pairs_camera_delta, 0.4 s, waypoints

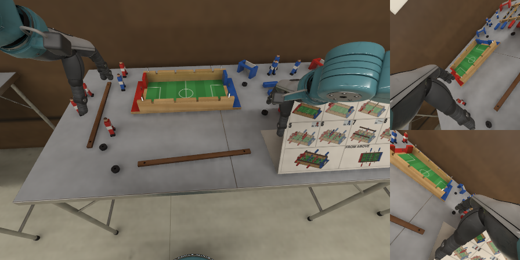R 219 -41 475, 0 63 78, 8 -77 63, 96, tips 15 -12 123, 21 106 124, 4 106 125. L -214 -86 378, 0 65 76, -8 76 -65, 96, tips 15 12 123, 21 -106 124, 4 -106 125. Base. Camera 557, 0 -63 -77

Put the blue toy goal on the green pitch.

R: position x=+0 y=+0 z=+0 grip=-18 thumb thumb_x=+0 thumb_y=+13 thumb_z=+1 index index_x=+0 index_y=-14 index_z=+2 middle middle_x=+0 middle_y=-14 middle_z=+0
